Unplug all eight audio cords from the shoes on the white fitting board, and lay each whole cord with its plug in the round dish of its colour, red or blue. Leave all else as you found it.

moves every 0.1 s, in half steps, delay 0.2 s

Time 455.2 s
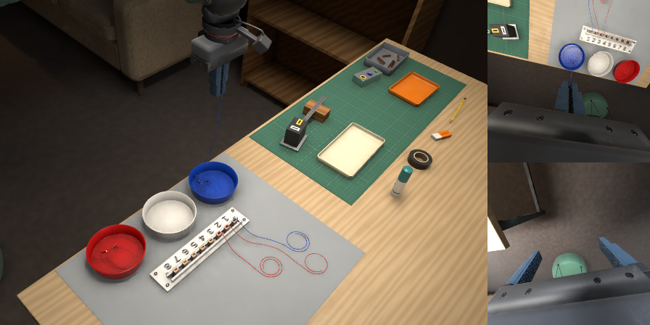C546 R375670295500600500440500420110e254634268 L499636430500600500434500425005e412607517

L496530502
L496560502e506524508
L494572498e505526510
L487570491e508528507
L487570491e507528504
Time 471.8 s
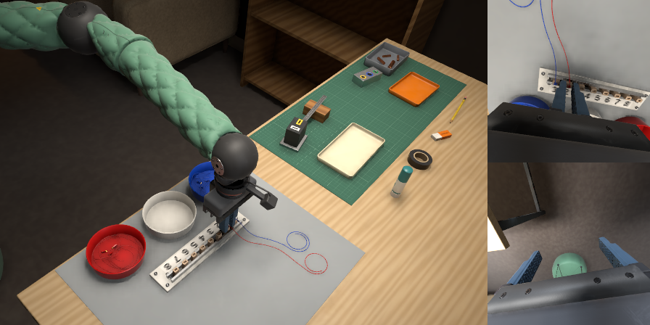C546 R375670295500600500440500420110e254634268 L509698392500600500434500425012e419634481

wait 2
L499500502
L499496502
L499488502
L497476500e496488486
L497462500
L497440500
L497428500
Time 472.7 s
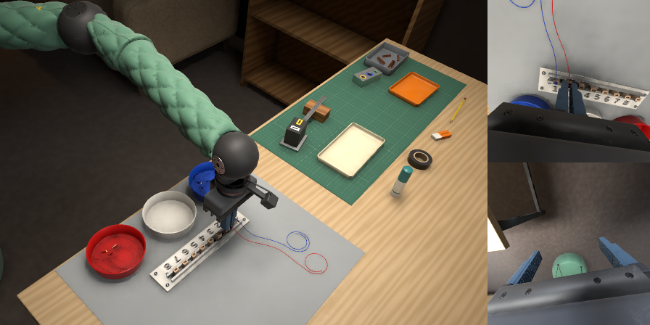C546 R375670295500600500440500420110e254634268 L509696392499600500434500425005e419633481

L496410502
L493398502e489458480
L493392502e487456475
L494392500e485458468
L496396505e485464468
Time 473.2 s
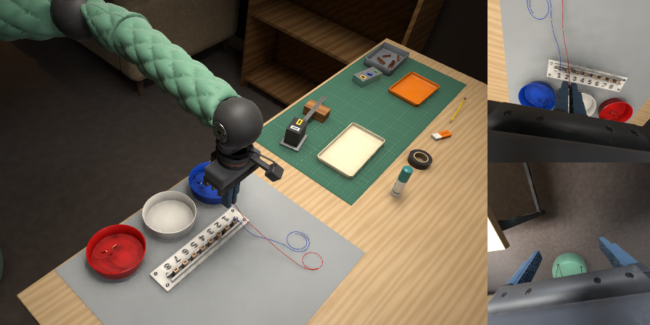C546 R375670295500600500440500420110e254634268 L509675392500600500434500425005e418623480

L495394503e484462460
L493394502e482462453
L493392502e479466450
L492392501e477466444
L487396500e474466441
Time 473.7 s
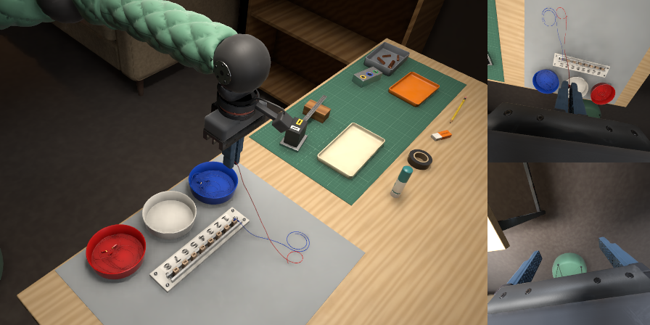C546 R375670295500600500440500420110e254634268 L508645393500600500434500425005e413610475

L468398494e476460458
L448408490e478458486
L427428484
L409444480
R499500502 L402456476
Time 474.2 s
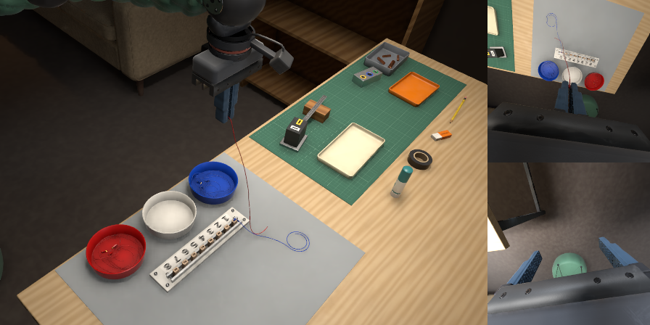C546 R375670295500600500440500420110e254634268 L502617391500600500434500425005e408598468

L400462475e492474533
L397472472e491476529
L399482473e493484526
L399492473e496490523
L402500476e497492519
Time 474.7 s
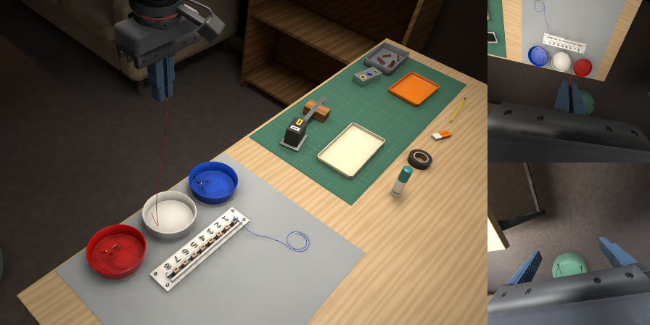C546 R375670295500600500440500420110e254634268 L476605384501600500434501425005e405589482

L415502479
L432502484
L458502490
L481506497
L493532502
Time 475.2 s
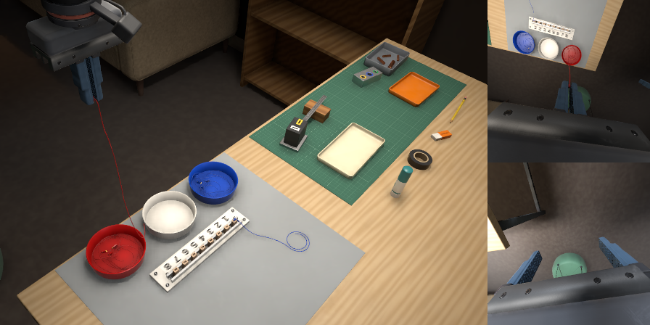C546 R375670295500600500440500420110e254634268 L451604378500600500434500425005e404585489

L499560507e512524513
L502574510
L499572510
L501572508
L501572508e514530512
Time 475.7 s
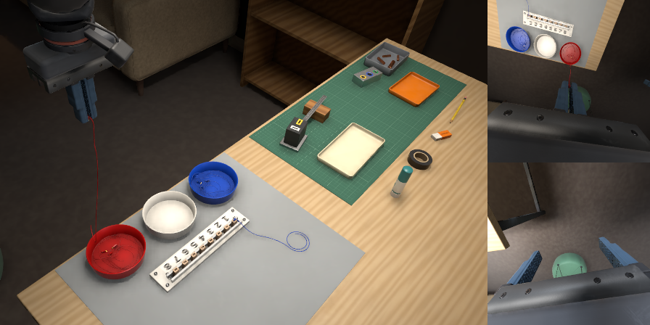C546 R375670295500600500440500420110e254634268 L451617379500600500434500425005e407591494

L500570506e512526510
L500566506e513528506
L500542503
hold
hold
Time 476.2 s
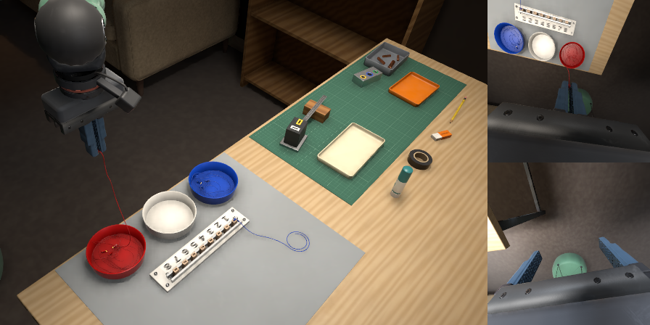C546 R375670295500600500440500420110e254634268 L451634380500600500434500425005e410597498

L496498502
hold
L499500502
hold
hold
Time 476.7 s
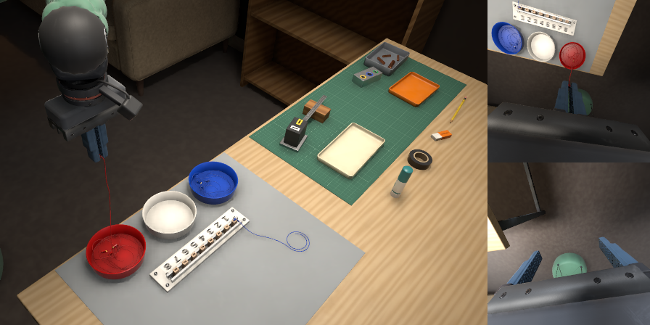C546 R375670295500600500440500420110e254634268 L451636380500600500434500425005e410598498

hold
hold
hold
hold
hold
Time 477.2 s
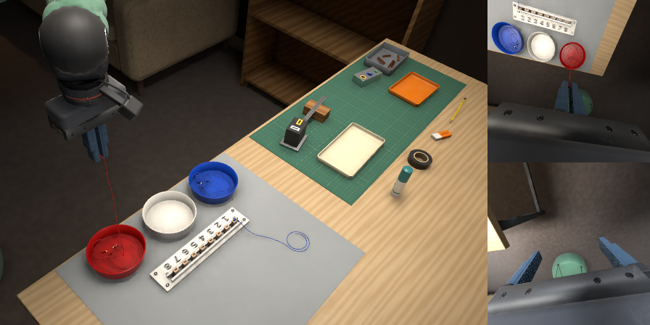C546 R375670295500600500440500420110e254634268 L451636380500600500434500425005e410598498

L497530500
L494560500
L495576496e511530499
L497572492e511526491
L496568489e510528488
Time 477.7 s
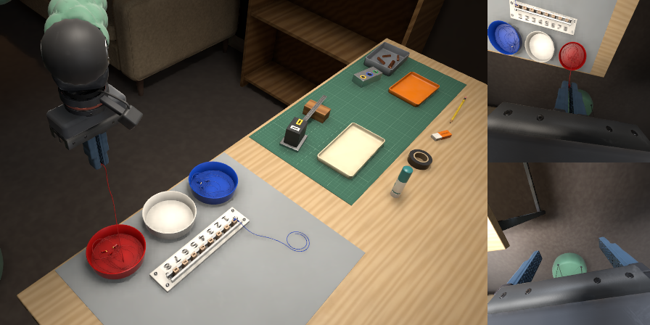C546 R375670295500600500440500420110e254634268 L451642380500600500434500425005e411601499

L495570488e510530488
L492572485e512532484
L490570484e510530482
L490572484e510530479
L490570484e510532479
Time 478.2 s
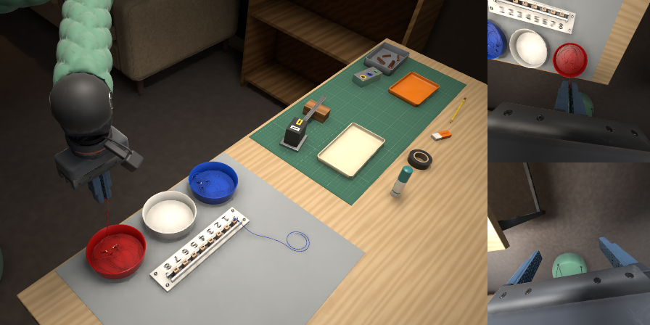C546 R375670295500600500440500420110e254634268 L450662377500600500434500425005e414608498

L489572488e510532482
L492570491e509532484
L492570493e509532484
L492570493e507532485
L493570496
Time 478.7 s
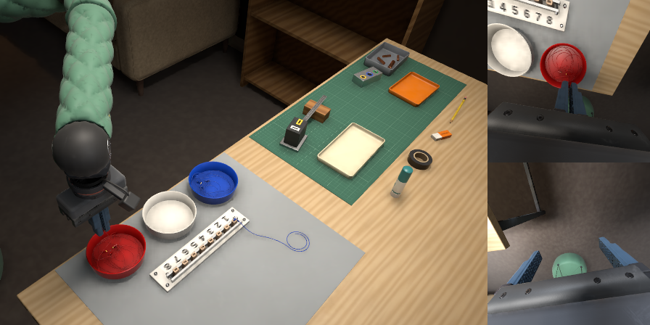C546 R375670295500600500440500420110e254634268 L448682373500600500434500425005e416615494

L494568500
L496548502
L499524502
L499510502
hold
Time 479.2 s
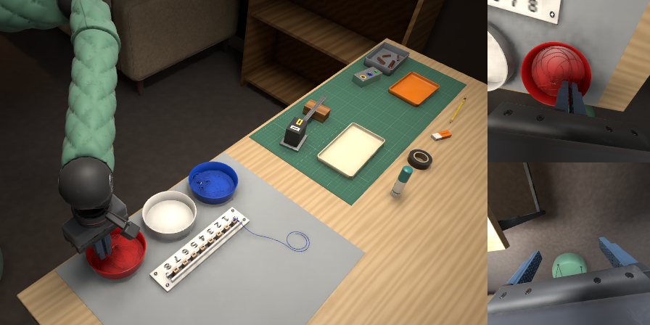C546 R375670295500600500440500420110e254634268 L447699372500600500434500425005e418623493

hold
hold
hold
hold
L497498500500500500510
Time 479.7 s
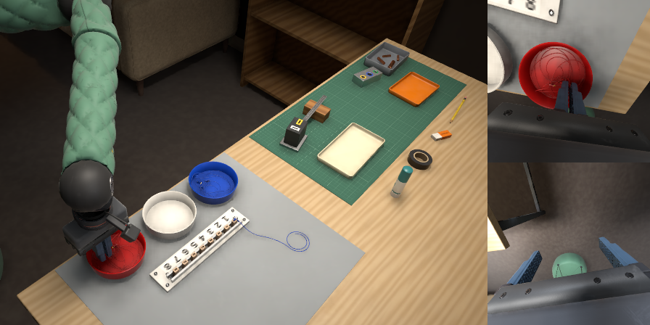C546 R375670295500600500440500420110e254634268 L447701372500600500434500425005e418624493

L497498500500500500507
hold
hold
L499492502
L499474502e498488493
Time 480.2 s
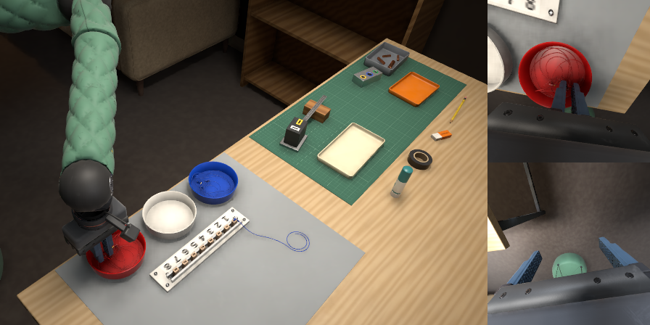C546 R375670295500600500440500420110e254634268 L447700372500600500434500425012e418624493

L509454505e495478496
L525438511
L550448519
L576474529
L592496537e503514500
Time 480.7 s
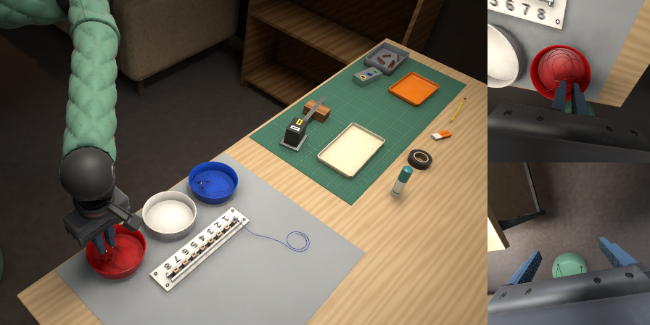C546 R375670295500600500440500420110e254634268 L451690373500600500434500425012e417619494

L596502538e502512494
L595502537e503514487
L595502537
L596502538500500497500
L593502536
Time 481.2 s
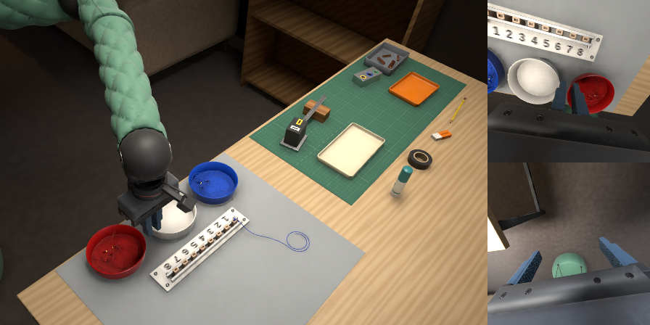C546 R375670295500600500440500420110e254634268 L476689383499600500434499425012e418623494

L596502536e503520463
L593500536e502518454
L589504535e502524449
L577512530e502530446
L557520523e501528453
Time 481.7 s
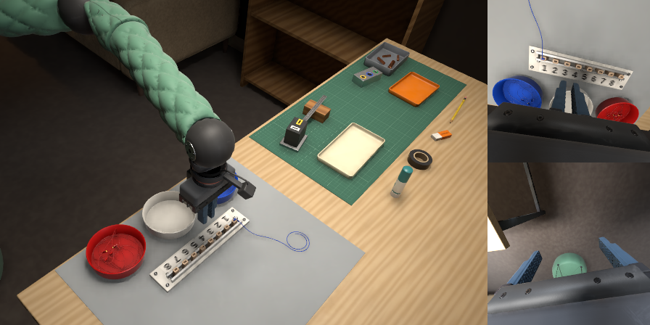C546 R375670295500600500440500420110e254634268 L500689392500600500434499425012e419627489

L529528512
L509528505
L499526502
L497520500
L498510499
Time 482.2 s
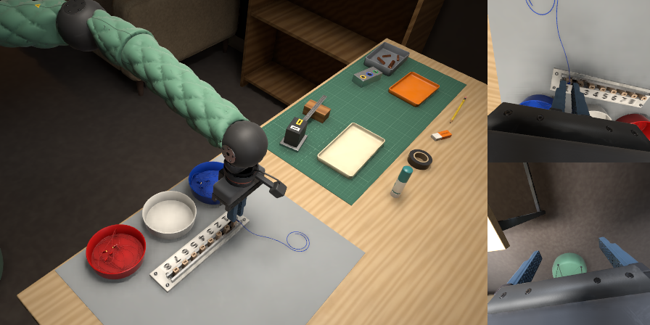C546 R375670295500600500440500420110e254634268 L513695397500600500434500425012e419632482

L497502500
L497500500
hold
hold
L497500500500500500488
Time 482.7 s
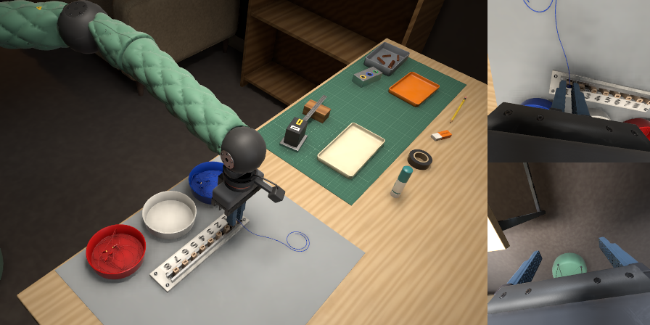C546 R375670295500600500440500420110e254634268 L513698397500600500434500425012e420634482

hold
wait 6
L497498500
L497492500
L497482500
L497470500
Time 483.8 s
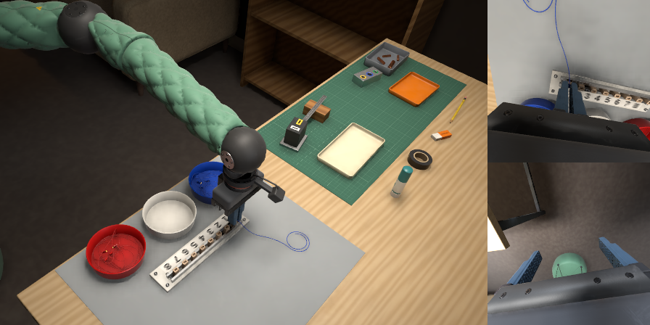C546 R375670295500600500440500420110e254634268 L513698397500600500434500425005e420634482

L497452500
L497436503e494474482
L496420505
L492400503
L490396505
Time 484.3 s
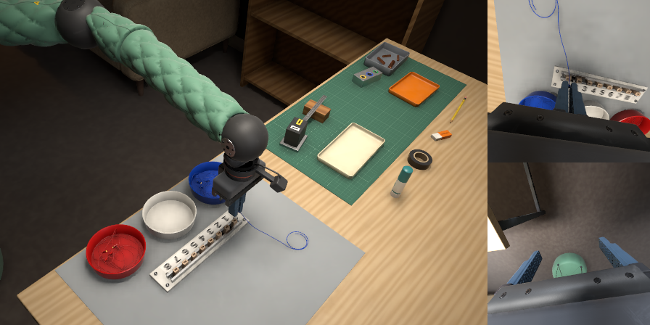C546 R375670295500600500440500420110e254634268 L513688397500600500434500425005e419629481

L489392506e489456480
L489394506e486454477
L490392505e485462471
L492394506e486464464
L491394508e483460462
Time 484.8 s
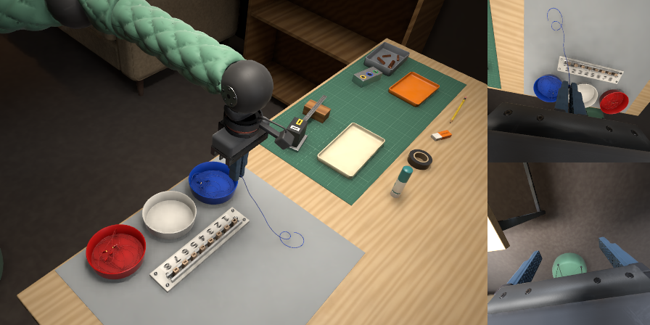C546 R375670295500600500440500420110e254634268 L511657398500600500434500425005e415614480

L490394505e481462452
L492394506e479466442
L491394511e477466444
L486398519e478466455
L480408533e483466483
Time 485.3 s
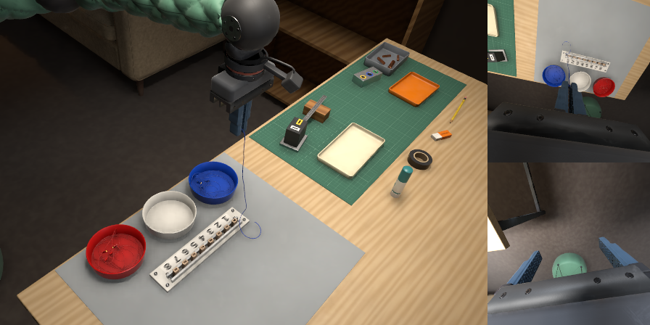C546 R375670295500600500440500420110e254634268 L510630399500600500434500425005e411604474

L475424544e488468514
L474442549e494474537
R499500502 L472460550e500482552
L471476552e502490562
L470490550e503496566
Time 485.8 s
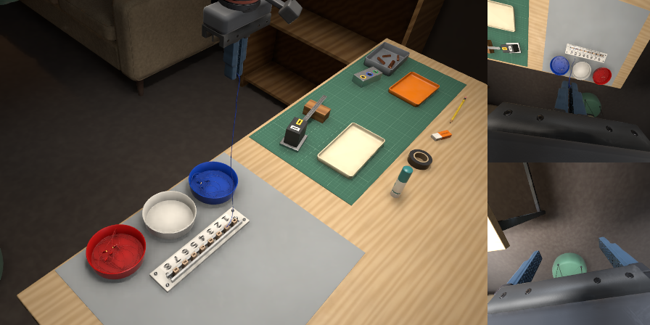C546 R375670295500600500440500420110e254634268 L505607408500600500434500425005e407594478

L471498549
L472500547
R497500500 L475500544
L479498537
L483498525
